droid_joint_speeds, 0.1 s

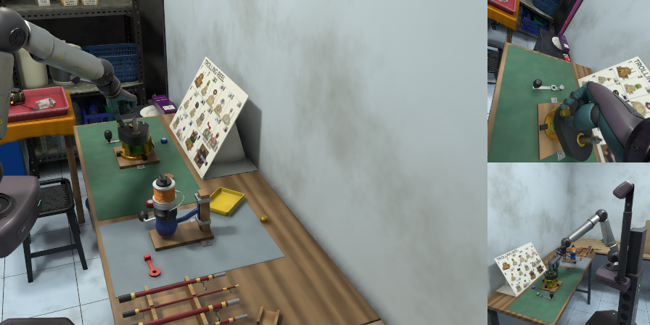R joints -27 20 32 104 4 23 -24, 324 438 128, 1 1 -100, 28 96 1, 0, tips 4 36 125, 26 58 127, 6 44 69, -10 41 63, -21 41 57. Torso joints 575. Base. Camera 639 -1053 794, 5 88 -48, 100 -5 3

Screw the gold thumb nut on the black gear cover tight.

[0.00, 0.00, 0.00, 0.00, 0.00, 0.00, 0.00, 1.00, 0.016, 0.000, -0.013, 0.000, 0.000, 0.000, 0.000, 0.000, 0.000, 0.000, 0.000, 0.000, 0.000, 0.000, 0.000, 0.000, 0.000, 0.000, 0.00]
